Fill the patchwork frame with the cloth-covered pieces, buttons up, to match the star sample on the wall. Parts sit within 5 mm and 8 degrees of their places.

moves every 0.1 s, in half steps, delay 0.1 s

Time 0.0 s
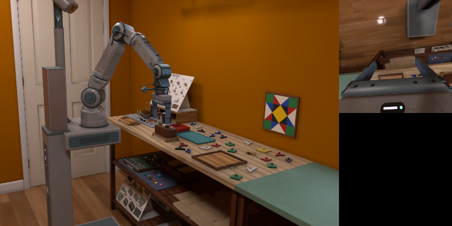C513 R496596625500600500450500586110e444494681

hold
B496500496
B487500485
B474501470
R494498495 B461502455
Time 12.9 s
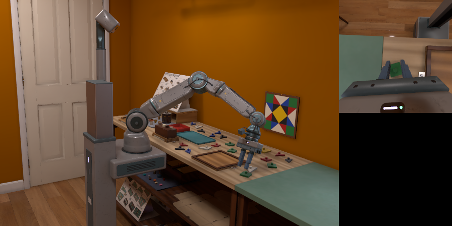C513 R593644604470592475436500577028e545554664

hold
hold
R508506506500498500500
R516512512
R521518514500498500500
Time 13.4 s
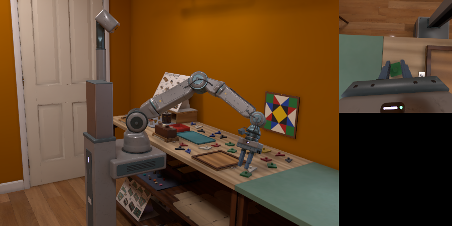C513 R594645604470592475435500576028e545554664

R523520514500498500500
R515520508500498500500
R505518503
R498516499
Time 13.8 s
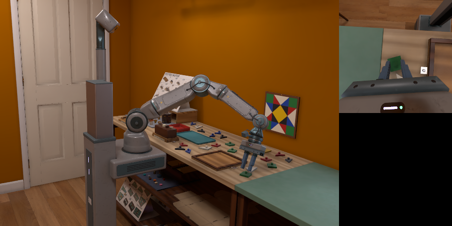C513 R598649607470592475434499575028e548558664

R497512497
R497508497
hold
hold
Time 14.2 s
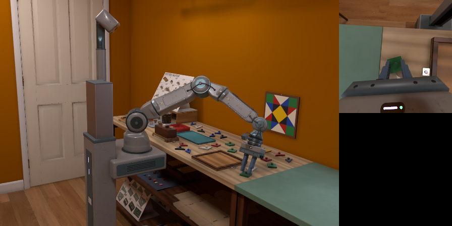C513 R598651607470592475434500575028e548559664

R500500500500498500472
hold
hold
hold
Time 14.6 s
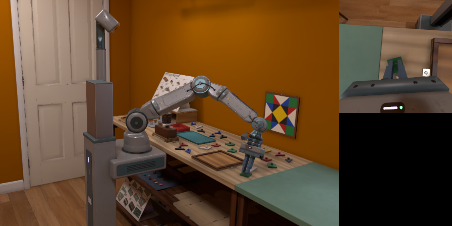C513 R597652606471592475434500575012e548559664

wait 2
R500488500
R499476502500502500500
R492462507500504500500
R480452517500508500500
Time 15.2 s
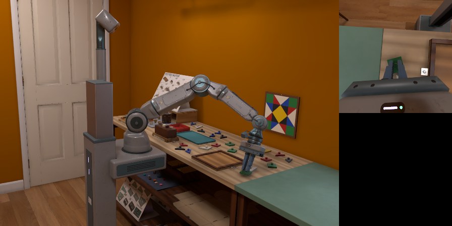C513 R597648607470592475434500575011e547558664

R456450534500516500500
R432454550498524501500
R419466562498526501500e450440549
R412478567501526502500e448444547
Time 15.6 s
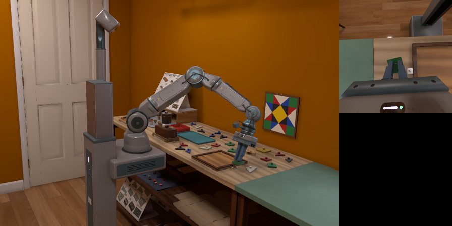C513 R584638617468592479446501584011e538544672

R414496566501526502500e452454540
R422510559501524502500e460464533
R444528542501518502500
R468540524500510500500
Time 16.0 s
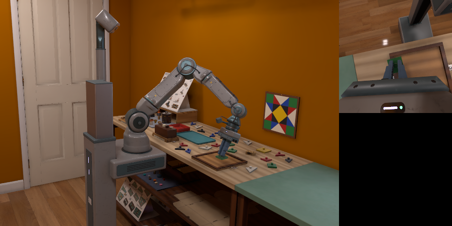C513 R569640629464592485461500592011e530537679

R486538510
R495524504
R500512500
hold
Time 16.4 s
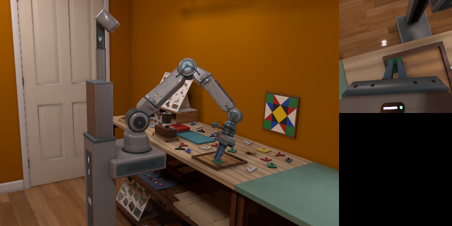C513 R567645630464592485462500593011e531538680

hold
R500500500
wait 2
R500504500
R502508501
R502512501
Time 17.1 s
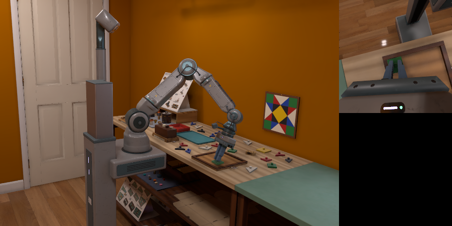C513 R567646630464592485462500593011e531538680

R500512500
R499510498
R499508496
hold
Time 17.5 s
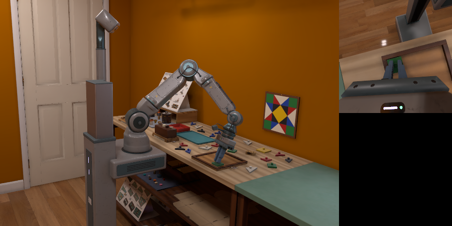C513 R567649630464592485462500593011e533540680

R499504496
R499504498
R499506498
R500504500
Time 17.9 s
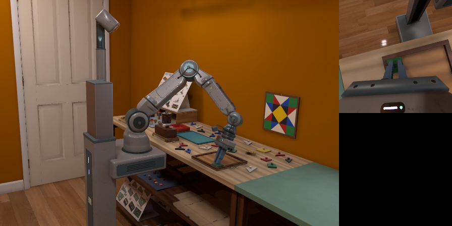C513 R567650630464592485462500592011e533540679

hold
hold
R500502500500500500510
R500502500500500500508
hold
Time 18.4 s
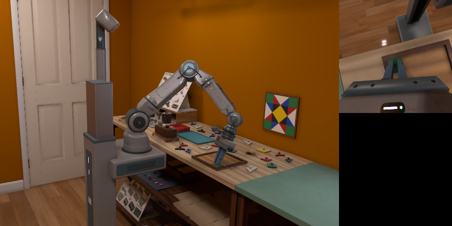C513 R567650630464592485462500593021e533541680

hold
R500492500
R500482500
R506470498
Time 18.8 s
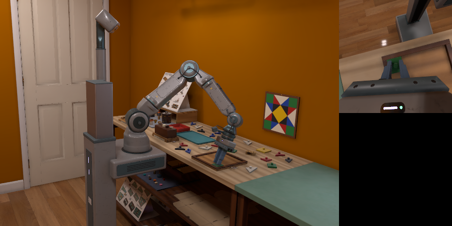C513 R567649630464592485462500593019e533540679

R516458497500496500500
R541454496500492500500
R571458493500488500500
R595472490501486502508
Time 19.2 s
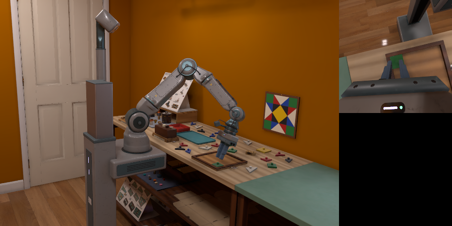C513 R573640629465592484458500591019e533539678

R607484488501484502500
R609496488500484500500e555566483
R608508490499484498500e556574479
R593520490499486498500e551574476
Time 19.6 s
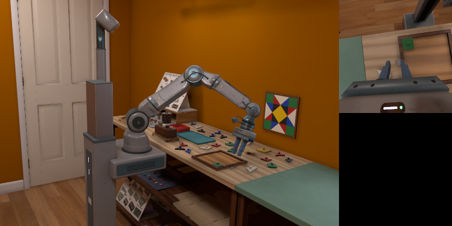C513 R593637627466592480450500586027e541549675

R572530490502488499500
R546532494502492499500
R522528497
R506518500
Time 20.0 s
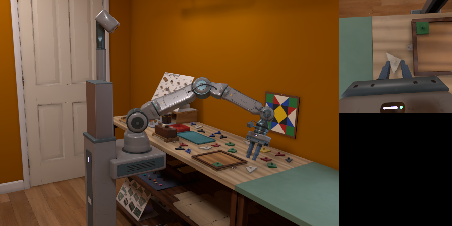C513 R609642625467592478442499582027e550563670

R501508502499500498500
hold
hold
hold
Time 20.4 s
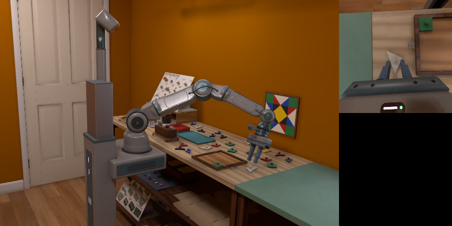C513 R609645625468592478442500582027e551564670

R497510497
R492522494
R489528493
R491526492
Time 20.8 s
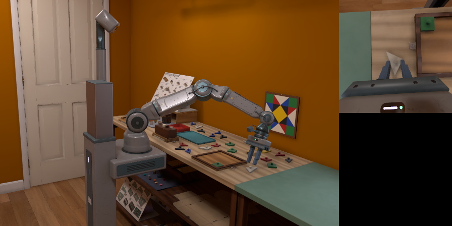C513 R608648624468592478442500582027e551565670

R493520496
R495514497
hold
R499502498
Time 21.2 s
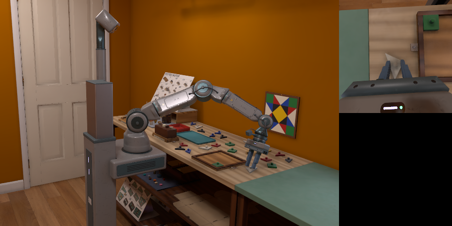C513 R607652623468592478442500582027e551565670

R500500500500500500472
R500500500
hold
hold
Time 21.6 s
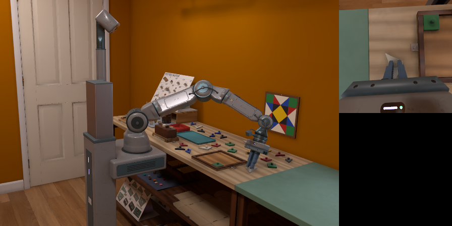C513 R607652623468592478442500582011e551565670

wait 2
R500492500
R498480501
R495466504500502500500
R486458508500508500500
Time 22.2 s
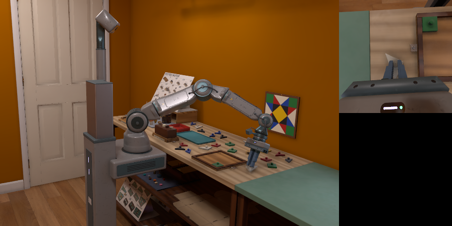C513 R607648623468592478443500582011e550563670

R468454520500516500500
R445456533500522500500
R428464545500526500500
R421476549501528502500e456444541
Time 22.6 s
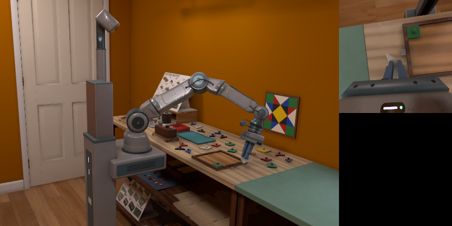C513 R598640628466592482453500588011e545555673

R424494546501526502500
R433510541501522502500
R456526526499516502500
R479536513
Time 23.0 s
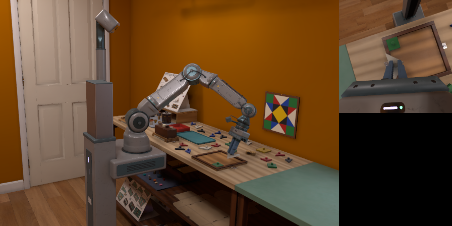C513 R583640638463592488470500595011e536545681

R495532506500502500500
R498520501
hold
R500504500
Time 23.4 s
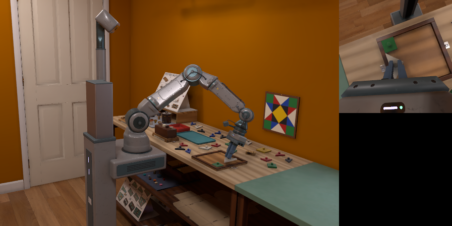C513 R582645639463592489471500596011e538546682

hold
hold
R500500500
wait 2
R502504499
R502508499
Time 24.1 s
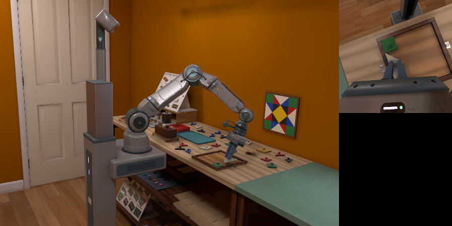C513 R582646639463592489471500596011e538546682

R502512499
R500514500
R499510498
R499508498
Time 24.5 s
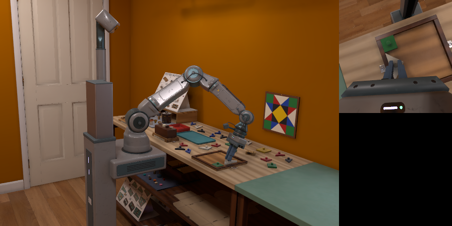C513 R582648639463592489471500596011e539548682

R501504498
R501504498
R501504498
R500506500
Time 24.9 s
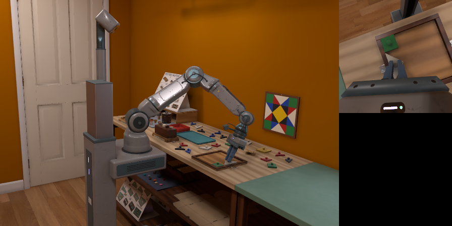C513 R582649638463592489471500596011e539548681

hold
hold
R500502500500500500510
R500502500500500500508
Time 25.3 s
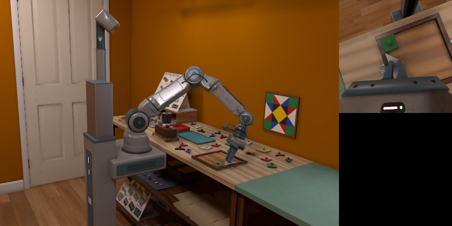C513 R583650638463592488471500596021e540548681

hold
R498490501
R500478500
R502462508500498500500
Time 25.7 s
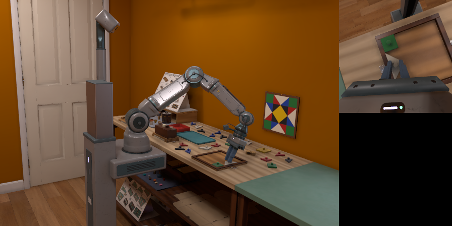C513 R582648638463592489471500596019e539547681

R506454519500494500500
R514454546500488500500
R522458573500482500508
R528468592501478502500e482496545
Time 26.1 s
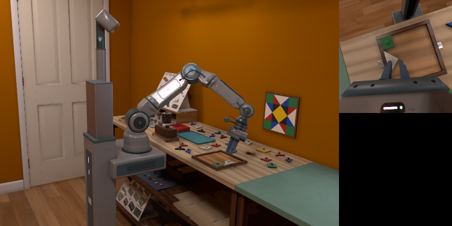C513 R585640645464592486465500594019e536544683

R530478599500476500500e487504548
R531488601500474500500e491510547
R529494602500474500500
R531502601500476500500
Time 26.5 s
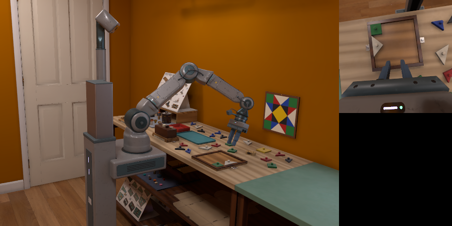C513 R592635669467592479446500584027e532545695

R531508601500476500500
R532514597500476500500
R527522590500478500500
R522532571500484500500
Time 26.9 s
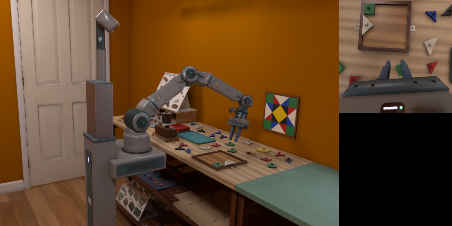C513 R599638689471592473433500574027e534552703

R515536550502488499500
R508530525
R502522508
R500512500500500500500
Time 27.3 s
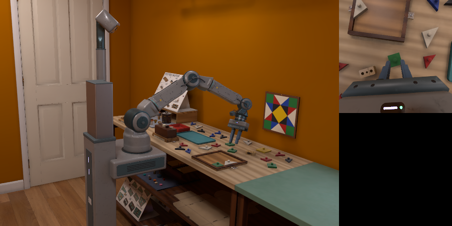C513 R601644696473592472429500570027e535556706

hold
R500500500
hold
R499502498
R496510495
R493518490
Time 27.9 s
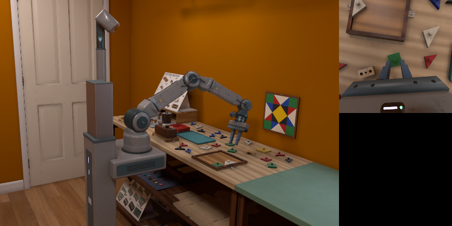C513 R601645696473592472429500570027e536557706

R492524488
R495526489
R495520491
R496512495
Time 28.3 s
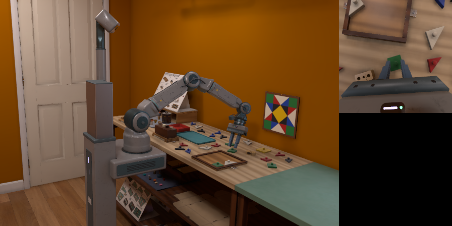C513 R599650694473592472429500570027e536558706

hold
R498502501
R500502500500500500472
hold
